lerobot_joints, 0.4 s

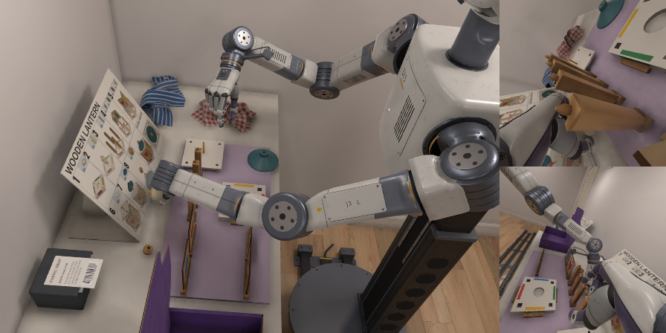R joints 26 31 -8 98 84 -89 -37, 513 -183 227, -11 35 -93, 42 86 28, 35, tips 15 12 125, 15 81 126, 6 44 75, -10 40 66, -21 39 60. L joints 55 -1 -54 35 76 -54 -90, 671 -39 44, 33 -2 -95, 14 99 3, 19, tips 15 -22 124, 15 -69 125, 7 -44 65, -10 -40 58, -20 -38 54. Torso joints 794. Base. Camera 476 733 997, -3 -69 -72, -100 -4 8
{"right_j1.pos": 26.1, "right_j2.pos": 30.7, "right_j3.pos": -7.9, "right_j4.pos": 97.7, "right_j5.pos": 84.0, "right_j6.pos": -88.6, "right_j7.pos": -36.5, "right_grip.pos": 37, "right_thumb_x.pos": 15.2, "right_thumb_y.pos": 12.1, "right_thumb_z.pos": 124.7, "right_index_x.pos": 14.7, "right_index_y.pos": 81.0, "right_index_z.pos": 125.6, "right_middle_x.pos": 5.8, "right_middle_y.pos": 44.0, "right_middle_z.pos": 74.7, "right_ring_x.pos": -9.5, "right_ring_y.pos": 40.1, "right_ring_z.pos": 66.1, "right_little_x.pos": -21.2, "right_little_y.pos": 39.2, "right_little_z.pos": 59.7, "left_j1.pos": 55.4, "left_j2.pos": -0.8, "left_j3.pos": -54.2, "left_j4.pos": 34.8, "left_j5.pos": 75.9, "left_j6.pos": -54.2, "left_j7.pos": -89.7, "left_grip.pos": 20, "left_thumb_x.pos": 15.2, "left_thumb_y.pos": -22.3, "left_thumb_z.pos": 124.3, "left_index_x.pos": 14.5, "left_index_y.pos": -68.7, "left_index_z.pos": 125.2, "left_middle_x.pos": 6.6, "left_middle_y.pos": -44.0, "left_middle_z.pos": 65.2, "left_ring_x.pos": -9.5, "left_ring_y.pos": -40.4, "left_ring_z.pos": 58.2, "left_little_x.pos": -20.4, "left_little_y.pos": -38.2, "left_little_z.pos": 54.1, "t1.pos": 794.1, "forward.pos": 0.0, "left.pos": 0.0, "turn_left.pos": 0.0}

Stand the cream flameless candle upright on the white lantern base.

{"right_j1.pos": 26.1, "right_j2.pos": 30.7, "right_j3.pos": -7.9, "right_j4.pos": 97.8, "right_j5.pos": 84.0, "right_j6.pos": -88.6, "right_j7.pos": -36.5, "right_grip.pos": 37, "right_thumb_x.pos": 15.2, "right_thumb_y.pos": 12.0, "right_thumb_z.pos": 124.7, "right_index_x.pos": 14.4, "right_index_y.pos": 81.1, "right_index_z.pos": 125.3, "right_middle_x.pos": 5.7, "right_middle_y.pos": 44.0, "right_middle_z.pos": 74.8, "right_ring_x.pos": -9.6, "right_ring_y.pos": 40.8, "right_ring_z.pos": 65.8, "right_little_x.pos": -21.0, "right_little_y.pos": 39.2, "right_little_z.pos": 60.3, "left_j1.pos": 55.4, "left_j2.pos": -0.8, "left_j3.pos": -54.2, "left_j4.pos": 34.9, "left_j5.pos": 75.8, "left_j6.pos": -54.3, "left_j7.pos": -89.7, "left_grip.pos": 5, "left_thumb_x.pos": 16.2, "left_thumb_y.pos": -39.6, "left_thumb_z.pos": 120.3, "left_index_x.pos": 17.0, "left_index_y.pos": -52.2, "left_index_z.pos": 121.0, "left_middle_x.pos": 6.6, "left_middle_y.pos": -44.1, "left_middle_z.pos": 64.9, "left_ring_x.pos": -9.8, "left_ring_y.pos": -40.9, "left_ring_z.pos": 58.1, "left_little_x.pos": -20.2, "left_little_y.pos": -37.8, "left_little_z.pos": 54.5, "t1.pos": 834.4, "forward.pos": 0.0, "left.pos": -0.1, "turn_left.pos": 0.0}
